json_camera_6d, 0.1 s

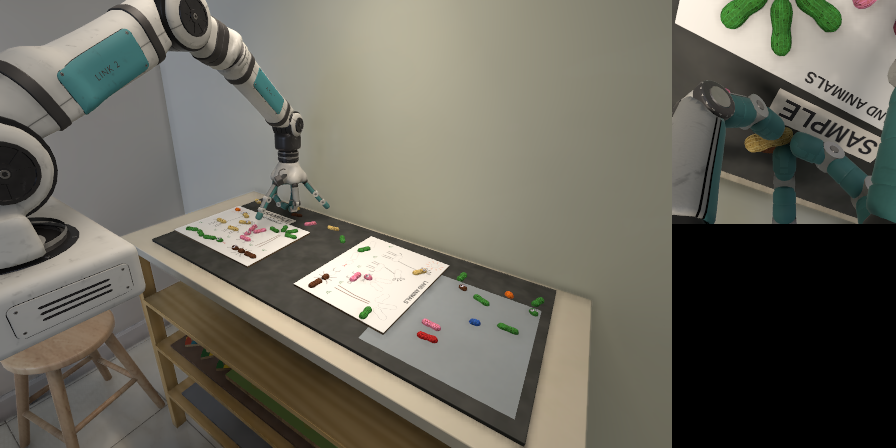R -140 -42 1032, -3 92 38, -47 -35 81, 11, tips 0 -14 132, 104 -34 136, 8 10 132, -8 12 132, -108 -35 134. Base. Camera 453, 3 -90 -43
{"arm": {"position": [-0.140, -0.042, 1.032], "rotation": [-0.880, 0.156, -0.449, -0.474, -0.347, 0.809], "gripper": 0.011, "thumb": [0.000, -0.014, 0.132], "index": [0.104, -0.034, 0.136], "middle": [0.008, 0.010, 0.132], "ring": [-0.008, 0.012, 0.132], "little": [-0.108, -0.035, 0.134]}, "base": [0.000, 0.000, 0.000]}

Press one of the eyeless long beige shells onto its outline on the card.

{"arm": {"position": [-0.093, -0.025, 1.000], "rotation": [-0.827, 0.199, -0.526, -0.563, -0.319, 0.763], "gripper": 0.010, "thumb": [0.000, -0.012, 0.132], "index": [0.104, -0.033, 0.136], "middle": [0.008, 0.010, 0.132], "ring": [-0.007, 0.011, 0.132], "little": [-0.107, -0.035, 0.135]}, "base": [0.000, 0.000, 0.000]}
